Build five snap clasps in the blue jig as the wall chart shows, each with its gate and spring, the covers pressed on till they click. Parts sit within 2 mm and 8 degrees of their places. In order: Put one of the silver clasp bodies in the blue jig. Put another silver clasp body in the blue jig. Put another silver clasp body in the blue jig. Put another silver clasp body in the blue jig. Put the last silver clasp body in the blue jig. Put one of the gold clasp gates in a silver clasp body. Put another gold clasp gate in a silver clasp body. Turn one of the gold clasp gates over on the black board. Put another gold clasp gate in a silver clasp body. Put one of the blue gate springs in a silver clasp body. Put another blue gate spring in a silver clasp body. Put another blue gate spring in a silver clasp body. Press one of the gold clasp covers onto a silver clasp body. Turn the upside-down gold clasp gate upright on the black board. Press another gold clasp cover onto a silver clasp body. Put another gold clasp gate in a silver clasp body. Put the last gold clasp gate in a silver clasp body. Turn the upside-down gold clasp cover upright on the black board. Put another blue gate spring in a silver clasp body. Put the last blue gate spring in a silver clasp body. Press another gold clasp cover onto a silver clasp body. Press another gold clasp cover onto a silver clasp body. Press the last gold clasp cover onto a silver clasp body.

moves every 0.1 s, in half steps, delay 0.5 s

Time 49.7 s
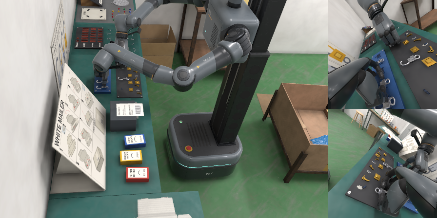C543 R471751599500600500499500400004t517530607i525559609m506544574r487540566e520694695 L451750559500600500531500405008t517471608i525438609m506456564r487458557e541702515

R458466492500504500500 L547474510500508500500r500500501e525500462
R433476486500504500500m500500497r500501497 L572484518500510500500m500499501
R420490481500504500500 L583500524500512500500
R422500476500504500500m500500497r500501498 L579510529501512498500
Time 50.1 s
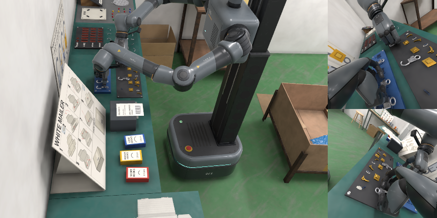C543 R471750599500600500499500400004t517531608i525559609m506544570r487540562e520693696 L451749559501600500531500405009t517472608i525436609m506457573r487460565e541702515

R435508474500504500500 L564518530501510498500
R453514476501504503500 L545524528
R471518480m500501499r500501499 L530524523500504500500
R484514484 L516518516
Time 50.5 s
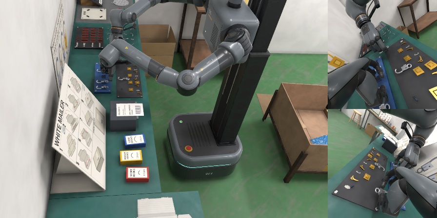C543 R462744598500600500497500400004t517531608i525559609m506544567r487541559e517691691 L461743562500600500526500404009t517472608i525436609m506457574r487460567e547702507

R495510490 L505512510
hold
hold
R499500502
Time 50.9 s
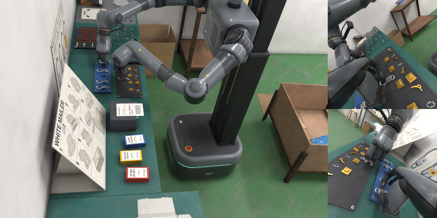C543 R448745593501600500494500400004t517531608i525559609m506544564r487542557e511692677 L474747567500600500520500402009t517472608i525436609m506456575r487460567e554707502

hold
R500500500
hold
hold
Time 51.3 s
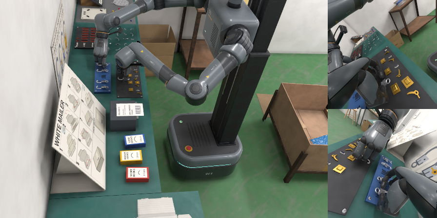C543 R446748590500600501494501400004t517531608i525559609m506545563r486542556e511693674 L476750570500600500519500402009t517472608i525436609m506456575r487460567e555708502

R500500500500498500500 L500502500
R503502499500496500500 L500506500
R503504499 L500508500
R500506500 L500508500
R500506500
L500502500
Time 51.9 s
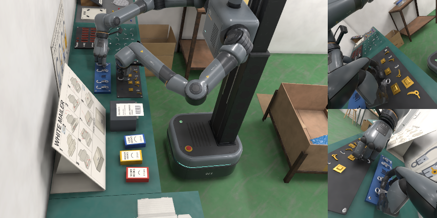C543 R446748590500600501494501400004t517531608i525559609m506545563r486542556e511693674 L476750570500600500519500402009t517472608i525436609m506456575r487460567e555708503

L500502500
hold
R500500500
hold
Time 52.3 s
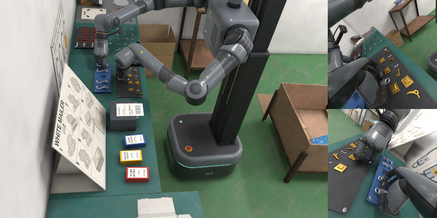C543 R446749590500600501496501400004t517531608i525559609m506545563r486542556e511693673 L476751570500600500519500402009t517472608i525436609m506456575r487460567e555709503

hold
Rt501505498i500495498 Lt501497500i500503499
Rt500502499i500498499 Lt501495500i500506499
Rt500499500i500501500
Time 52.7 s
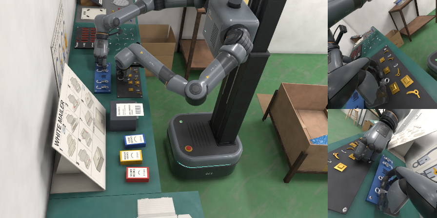C543 R446749590500600501496501400004t517531608i525559609m506545563r486542556e511693673 L476751570500600500519500402009t517472608i525436609m506456575r487460567e555709503

Rt500498500i500502500 Li500505500
Rt500497500i500503500 Lt500501499i500501499
Rt500497500i500505500m500499503r500499503 Lt500499498i500503498m500500498r500500498
Rt500499500m500500506r500498506 Lt501496497i500504497m500500497r500500497
Rm500500506r500498508 Lt501495498i500504498
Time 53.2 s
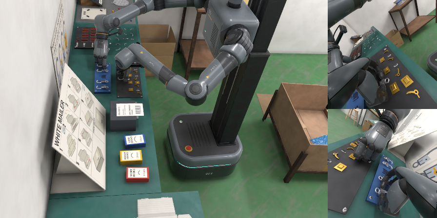C543 R446749590500600501496501400005t517531608i525559609m506545563r486542556e511694673 L476751570500600500519500402004t517469608i525440609m506456575r487460567e555709503

Rm500500506r500499506 L500498500t501493498i500506498m500500497r500500497
R500492500m500500505r500500504 L500490500m500500497r500500497
R503484503m500499505r500500503 L501482498m500500497
R516476514500504500500e506486534 L496476488500498500500m500500497r500500497
